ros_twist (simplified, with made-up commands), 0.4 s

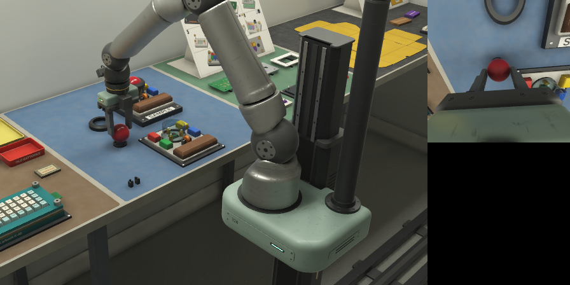R 153 -479 56, 0 0 -100, -100 0 0, 53. Base. Camera 1028 763 883, -62 -61 -50, -71 70 3

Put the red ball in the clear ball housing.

twist: {linear: {x: -0.110, y: 0.070, z: 0.100}, angular: {x: 0.00, y: 0.00, z: 0.00}}
gripper: {position: 0.048}
cmd_vel: {linear: {x: 0.000, y: 0.000}, angular: {z: 0.000}}
